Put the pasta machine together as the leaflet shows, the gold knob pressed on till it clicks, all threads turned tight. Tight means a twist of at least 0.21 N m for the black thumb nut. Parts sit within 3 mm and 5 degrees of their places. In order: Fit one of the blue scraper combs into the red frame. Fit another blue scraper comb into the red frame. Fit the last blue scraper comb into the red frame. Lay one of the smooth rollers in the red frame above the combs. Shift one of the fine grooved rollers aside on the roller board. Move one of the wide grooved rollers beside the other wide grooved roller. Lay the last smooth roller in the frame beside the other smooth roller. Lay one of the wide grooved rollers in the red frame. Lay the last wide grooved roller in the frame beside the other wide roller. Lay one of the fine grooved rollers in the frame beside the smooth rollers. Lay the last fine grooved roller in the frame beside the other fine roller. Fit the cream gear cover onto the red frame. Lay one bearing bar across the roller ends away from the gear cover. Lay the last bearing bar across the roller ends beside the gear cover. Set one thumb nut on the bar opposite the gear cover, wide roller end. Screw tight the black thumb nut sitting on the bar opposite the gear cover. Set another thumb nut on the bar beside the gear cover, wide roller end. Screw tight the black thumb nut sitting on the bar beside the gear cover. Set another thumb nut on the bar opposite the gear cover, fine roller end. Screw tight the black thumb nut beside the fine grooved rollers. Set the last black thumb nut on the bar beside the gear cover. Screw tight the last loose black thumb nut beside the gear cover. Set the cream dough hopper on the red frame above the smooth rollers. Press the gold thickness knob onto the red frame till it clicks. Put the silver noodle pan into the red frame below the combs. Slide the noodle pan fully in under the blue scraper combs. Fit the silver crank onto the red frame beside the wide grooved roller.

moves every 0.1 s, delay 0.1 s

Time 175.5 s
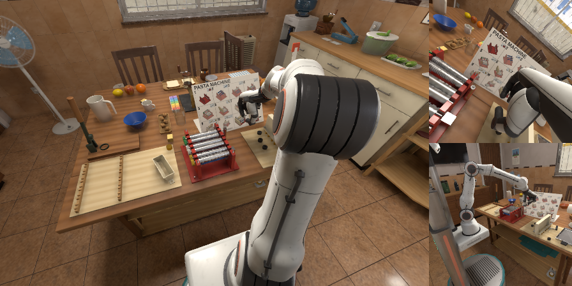C546 R541635422499600499466500594013t524542654i525591656m509562605r486557594l470555585e537535298 E482546

B504429501
B504429500
B504430500
B503432500
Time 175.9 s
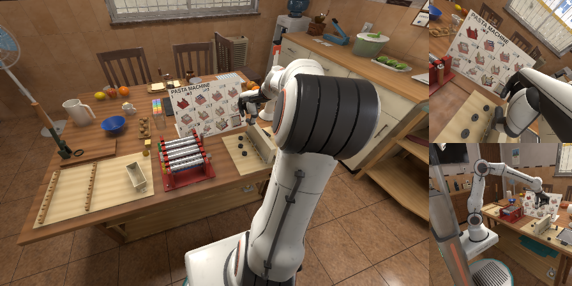C546 R541636422499600499466500594013t524542654i525591656m509562605r486557594l470555585e533535297 E482546

B503435500
B504436501
B504442501
B503446500
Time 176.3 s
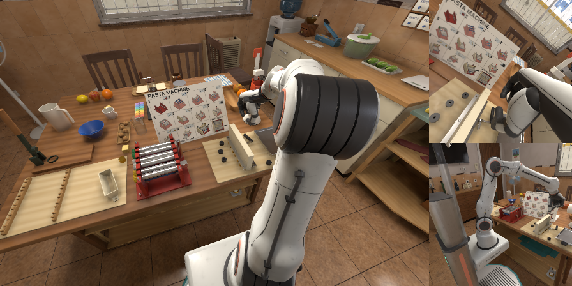C546 R541636422499600499466500594013t524542654i525591656m509562605r486557594l470555585e536535298 E482546

B502450500
B502456500
B502461500
B502468500
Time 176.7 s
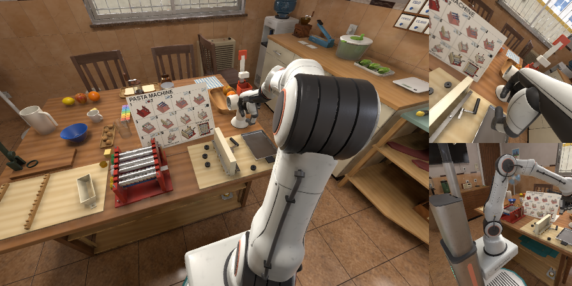C546 R541635422499600499466500594013t524542654i525591656m509562605r486557594l470555585e536535298 E482546

B502475500
B501481500
B501489500
hold
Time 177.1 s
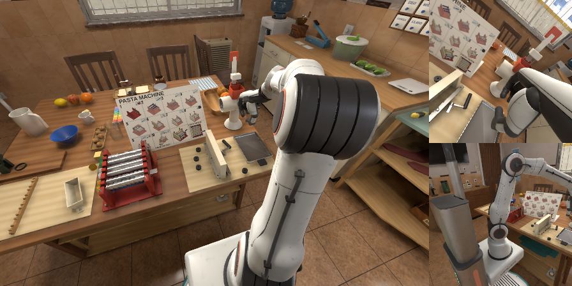C546 R541636422498600499466500594013t524542654i525591656m509562605r486557594l470555585e536535298 E482546

hold
hold
hold
R495500496500494500500t500498500i499502500
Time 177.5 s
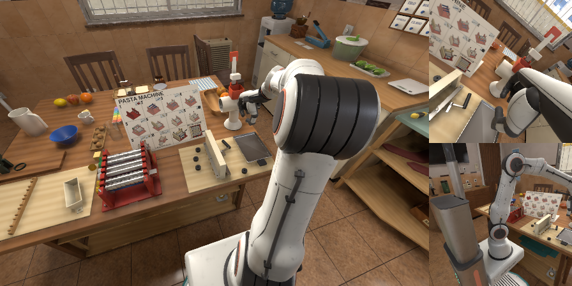C546 R541635422499600499466500594013t524542654i525591656m509562605r486557594l470555585e537535298 E482546

R489501492500488500500
R486503490500484500500
R485503489500482500500
R484503488500481500500
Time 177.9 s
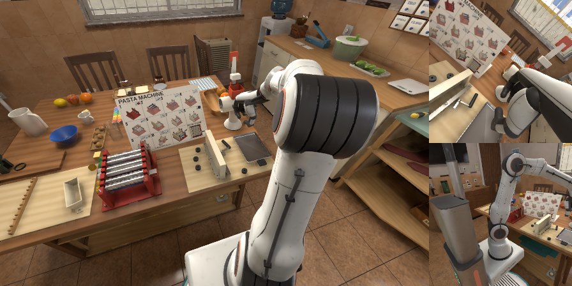C546 R535637418500600500442500582016t524540654i524593656m509562605r486557594l470555585e537536299 E482546

R484502488500482501500
R484503488499482501500
R485503489499482500500
R485503489499482500500
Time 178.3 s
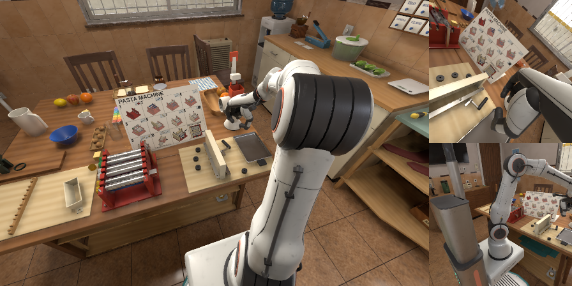C546 R528638413500600500424500565016t524540654i524593656m509562605r486557594l470555585e537536301 E482546

R484503488499482501500
R484503488499482501500
R484503488500481500500
R484503489500481500500
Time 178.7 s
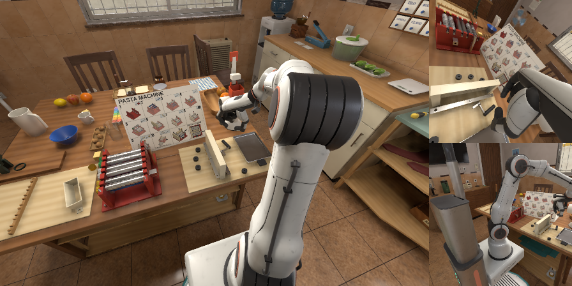C546 R521639408501600500409500541016t524540654i524593656m509562605r486557594l470555585e537537304 E482546

R484503488499482500500
R484503489499482501500
R484503489499482501500
R484503488499482500500
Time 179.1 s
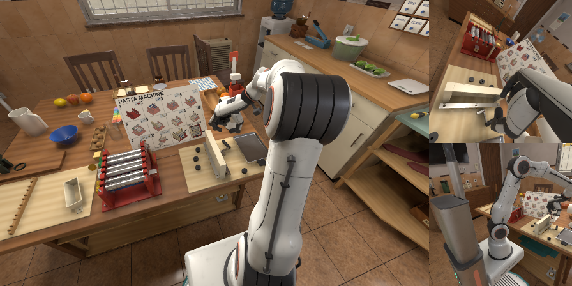C546 R514641404500600501401500514016t524540654i524593656m509562605r486557594l470555585e536539308 E482546

R484502488499482500500
R484503488499482500500
R484504488499482500500
R485505489499482500500
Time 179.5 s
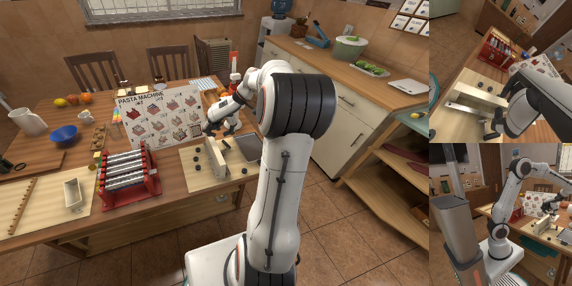C546 R506643398501600501402501483016t524540654i524593656m509562605r486557594l470555585e533541312 E482546

R486508490499483500500
R491515493499489500500
R497518497499496500500
R500512498
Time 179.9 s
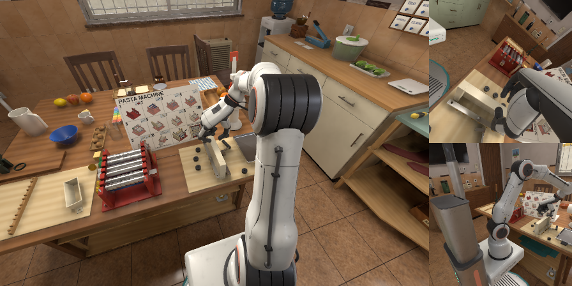C546 R503648396501600500405501469016t524540654i524593656m509562605r486557594l470555585e532543316 E482546

hold
R500499499
hold
hold
hold
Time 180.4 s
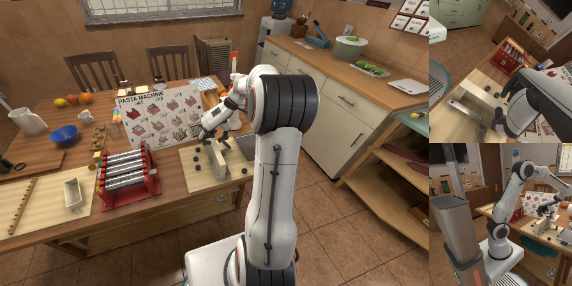C546 R503650396500600500405500469016t524540654i524593656m509562605r486557594l470555585e531543317 E482546

R501505497500500501500
R501512495
R501515496
R501513498
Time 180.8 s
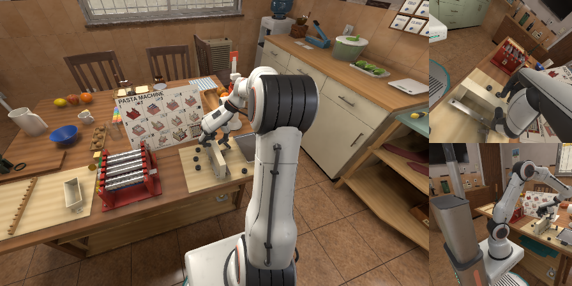C546 R503655395500600500405499469016t524540654i524593656m509562605r486557594l470555585e532544318 E482546

R501507499
R500501499
hold
Rt500504500i500498500
Rt500506500i500495500
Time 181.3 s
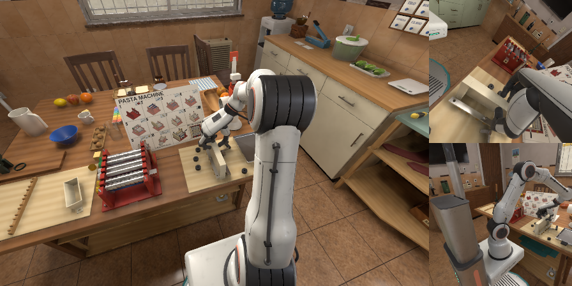C546 R503656395500600500405499469015t524541654i524593656m509562605r486557594l470555585e532544318 E482546

hold
Rt500499500i500499500
Rt501501499i501497498m500500499r500500498l500501498
Rt501506497i501493496m500499495r500500496l501500496
Rt501511495i502489495r500500496l501500496
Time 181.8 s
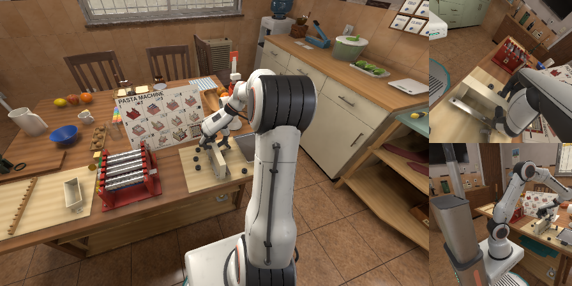C546 R503656395500600500405499469011t524544654i525589656m509562604r486557592l470556583e532544318 E482546

Rt501510496m500500495r500500496l501501496
Rt501511496i502490496m500500495r500500496l501501496
Rr500500496
Rm500500496r500501496l500501497
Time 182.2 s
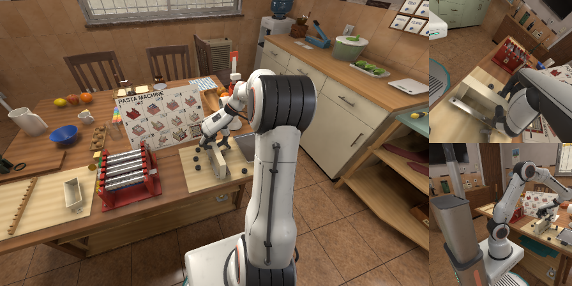C546 R503656395500600500405499469009t525545653i525589655m509561597r486557587l471556578e532544318 E482546

R501498499m500500496r500501496l500501497
R502493499
R503486500m500500496r499501496l500501497
R503478500
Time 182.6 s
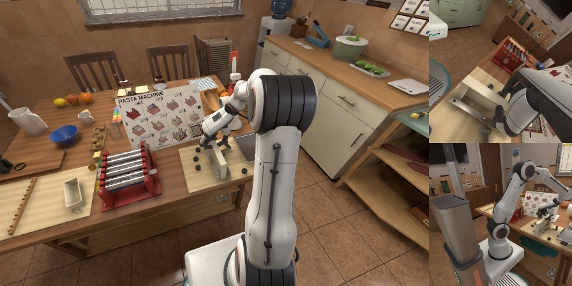C546 R504652395499600500405499469009t524545653i525589656m509562592r486558582l470558574e532544317 E482546

R502472500m500501497r499502498l500501498
R501469500
R502467499m500502499r500502499l500501499
R501461499499500500500
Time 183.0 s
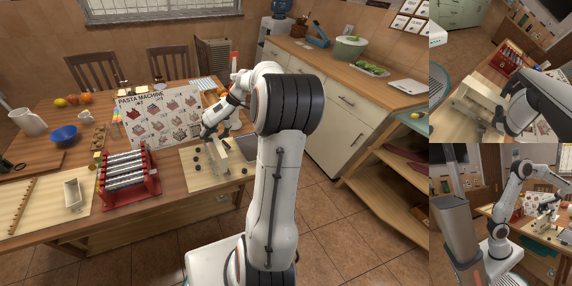C546 R504641395499600500405499469009t524545653i525589656m509563589r486560580l469559573e532541313 E482546

R500453499
R492450497
R482454494
R468469489
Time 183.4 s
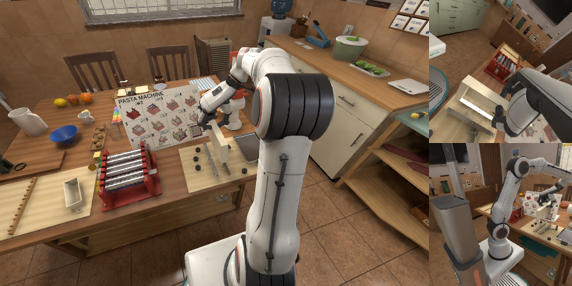C546 R501620394499600500405499469010t524545653i525589656m509564589r486560580l469559572e531538307 E482546

R456484485
R450494483500499500500
R449496483
R450498482
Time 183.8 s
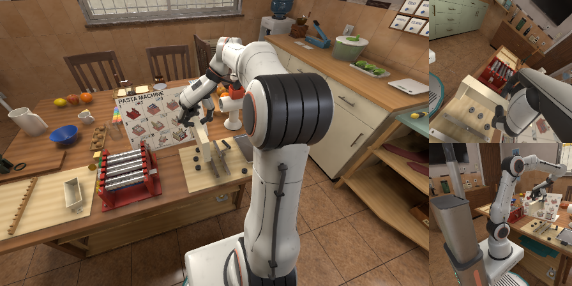C546 R480616388501600500405501468010t524545653i525589656m509564589r486560580l469559572e526537302 E482546

R450498482
R449498483
R450498483
R451498483501499502500
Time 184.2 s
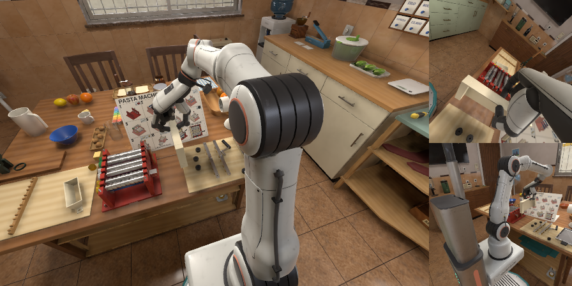C546 R458616381501600499405501468010t524545653i525589656m509564589r486560580l469559572e521536300 E482546

R451498483
R450498483
R449498483
R451498484
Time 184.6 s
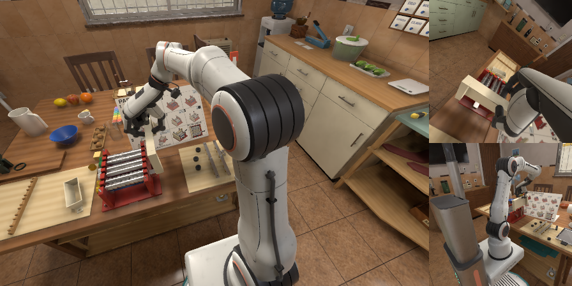C546 R436616373502600500405501467010t524545653i525589656m509564589r486560580l469559572e515537300 E482546

R450498483
R450498483500499502500
R451497483
R450498483
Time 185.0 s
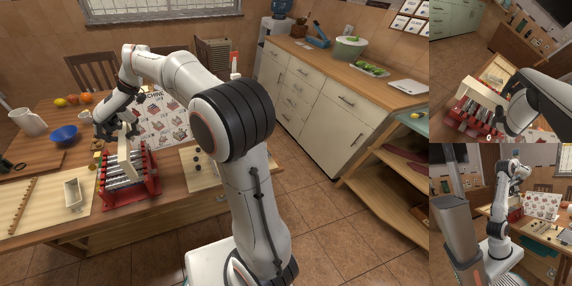C546 R410616365502600499406501467010t524545653i525589656m509564589r486560580l469559572e507540302 E482546

R451498484501500502500
R451498484
R451499484
R452505484
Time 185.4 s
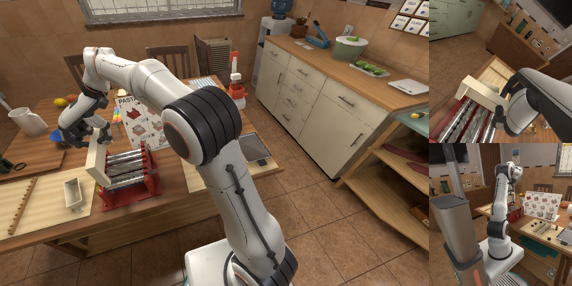C546 R391616359502600500406502466010t524545653i525589656m509564589r486560580l469559572e496546305 E482546

R455514485
R466529489
R479542493
R491549497
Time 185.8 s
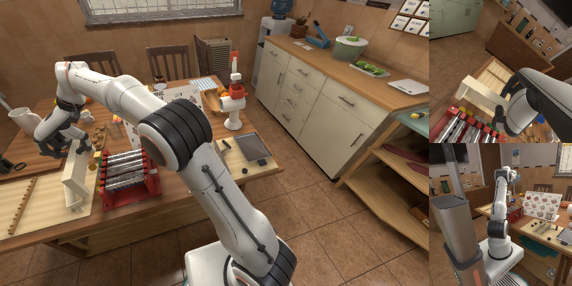C546 R376628354502600500406502466010t524545653i525589656m509564589r486560580l469559572e486552307 E482546

R498549499
R501539500501500502500
R502527501
R502512501
